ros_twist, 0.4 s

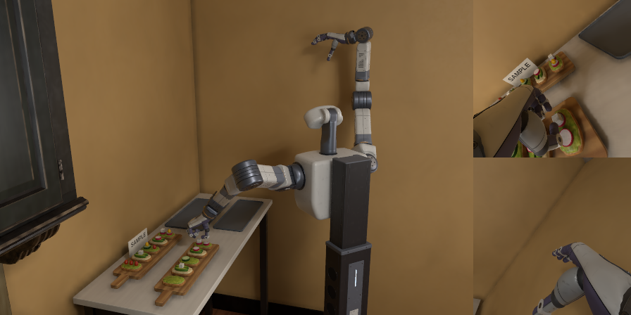R 376 -179 867, 58 37 -72, 63 36 69, 96, tips 15 -12 123, 21 106 124, 4 106 125, -13 107 122, -28 104 102. L 213 572 59, 0 1 -100, -64 -77 0, 13, tips 17 -27 106, 17 -67 108, 7 -44 74, -10 -40 65, -21 -40 57. Base. Camera -1402 1080 871, 89 -39 -25, -41 -91 -2

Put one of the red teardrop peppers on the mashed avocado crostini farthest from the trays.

right_twist: {linear: {x: 0.000, y: 0.000, z: 0.000}, angular: {x: 0.00, y: 0.00, z: 0.00}}
right_gripper: {position: 0.096}
right_thumb: {thumb_x: 0.000, thumb_y: 0.000, thumb_z: 0.000}
right_index: {index_x: 0.000, index_y: 0.000, index_z: 0.000}
right_middle: {middle_x: 0.000, middle_y: 0.000, middle_z: 0.000}
right_ring: {ring_x: 0.000, ring_y: 0.000, ring_z: 0.000}
right_little: {little_x: 0.000, little_y: 0.000, little_z: 0.000}
left_twist: {linear: {x: 0.074, y: -0.038, z: 0.168}, angular: {x: 0.00, y: -0.01, z: -0.13}}
left_gripper: {position: 0.015}
left_thumb: {thumb_x: 0.001, thumb_y: 0.004, thumb_z: 0.000}
left_index: {index_x: 0.001, index_y: -0.003, index_z: -0.001}
left_middle: {middle_x: 0.000, middle_y: 0.000, middle_z: 0.000}
left_ring: {ring_x: 0.000, ring_y: 0.000, ring_z: 0.000}
left_little: {little_x: -0.002, little_y: 0.000, little_z: 0.004}
cmd_vel: {linear: {x: 0.000, y: 0.000}, angular: {z: 0.000}}
